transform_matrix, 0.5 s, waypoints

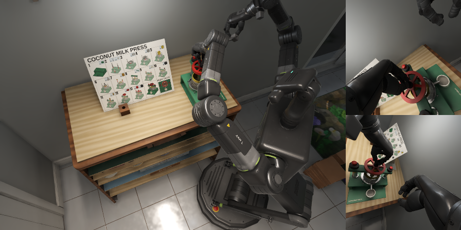R 374 -378 329, -3 0 -100, 99 16 -3, 8, tips 15 35 124, 23 58 126, 6 58 125, -10 40 66, -22 39 59. L 463 -218 260, 0 1 -100, -74 67 0, 0, tips 15 -39 124, 24 -51 126, 6 -51 126, -10 -40 66, -22 -39 60. Base. Camera 255 575 977, 23 -50 -83, -90 -43 1
right matrix: -0.161 0.987 -0.026 0.374 0.987 0.161 -0.005 -0.378 -0.001 -0.027 -1.000 0.329; gripper: 0.008; thumb: 0.015 0.035 0.124; index: 0.023 0.058 0.126; middle: 0.006 0.058 0.125; ring: -0.010 0.040 0.066; little: -0.022 0.039 0.059
left matrix: -0.670 -0.742 0.003 0.463 -0.742 0.670 0.006 -0.218 -0.006 0.001 -1.000 0.260; gripper: 0.000; thumb: 0.015 -0.039 0.124; index: 0.024 -0.051 0.126; middle: 0.006 -0.051 0.126; ring: -0.010 -0.040 0.066; little: -0.022 -0.039 0.060
base: 0.000 0.000 0.000

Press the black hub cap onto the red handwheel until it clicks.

right matrix: -0.161 0.987 -0.026 0.372 0.987 0.161 -0.004 -0.378 0.000 -0.027 -1.000 0.330; index: 0.024 0.059 0.126; middle: 0.006 0.059 0.125; little: -0.021 0.039 0.059
left matrix: -0.670 -0.742 0.003 0.462 -0.742 0.670 0.006 -0.217 -0.006 0.002 -1.000 0.245; thumb: 0.016 -0.046 0.122; index: 0.023 -0.046 0.124; middle: 0.006 -0.047 0.124; ring: -0.010 -0.040 0.063; little: -0.021 -0.040 0.058
